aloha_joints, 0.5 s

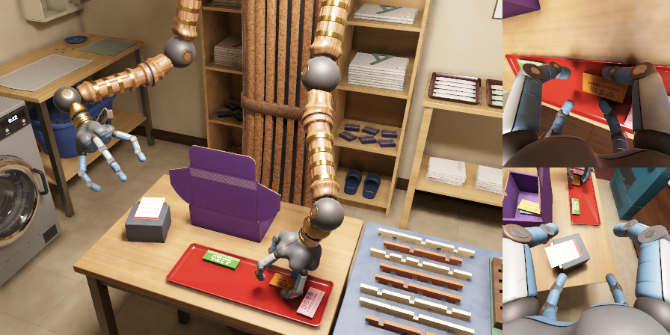R joints 46 9 -17 78 53 -97 17, 591 -310 224, 24 74 -63, 76 -54 -35, 139, tips 0 -79 179, 78 0 179, 0 79 179, -79 0 179. L joints -10 27 47 43 2 -76 -78, 640 235 42, -1 -42 -91, -69 66 -30, 87, tips 0 54 179, 53 0 178, 0 -53 179, -54 0 179. Torso joints 724. Base. Camera 1562 538 1026, -78 -32 -54, -38 92 0
[-0.182, 0.467, 0.813, 0.756, 0.035, -1.331, -1.366, 0.44, 0.000, 0.054, 0.179, 0.053, 0.000, 0.178, 0.000, -0.053, 0.179, -0.054, 0.000, 0.179, 0.811, 0.160, -0.298, 1.366, 0.922, -1.698, 0.294, 0.71, 0.000, -0.079, 0.179, 0.078, 0.000, 0.179, 0.000, 0.079, 0.179, -0.079, 0.000, 0.179, 0.724, 0.000, 0.000, 0.000]

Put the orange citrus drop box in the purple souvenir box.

[-0.163, 0.475, 0.810, 0.724, 0.029, -1.311, -1.376, 0.41, 0.000, 0.049, 0.179, 0.049, 0.000, 0.178, 0.000, -0.047, 0.178, -0.049, 0.000, 0.179, 0.811, 0.161, -0.298, 1.364, 0.923, -1.697, 0.294, 0.68, 0.000, -0.074, 0.179, 0.073, 0.000, 0.179, 0.000, 0.074, 0.179, -0.074, 0.000, 0.179, 0.724, 0.000, 0.000, 0.000]
